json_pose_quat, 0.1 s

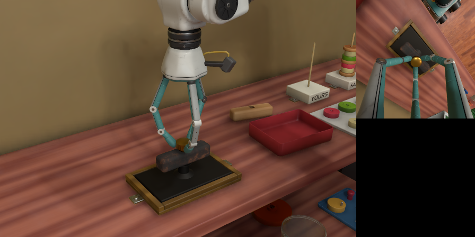R 486 99 93, 0 1 -100, -25 97 1, 26, tips 0 -19 199, 18 12 199, -16 9 199. Camera -106 564 526, 71 -54 -45, -61 -79 0
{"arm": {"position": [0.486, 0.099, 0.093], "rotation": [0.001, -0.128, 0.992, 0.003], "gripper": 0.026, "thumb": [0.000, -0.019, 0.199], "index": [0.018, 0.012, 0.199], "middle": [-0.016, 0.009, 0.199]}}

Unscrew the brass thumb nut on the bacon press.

{"arm": {"position": [0.484, 0.100, 0.093], "rotation": [0.003, -0.417, 0.909, 0.001], "gripper": 0.012, "thumb": [0.000, -0.009, 0.196], "index": [0.008, 0.003, 0.195], "middle": [-0.002, 0.003, 0.194]}}
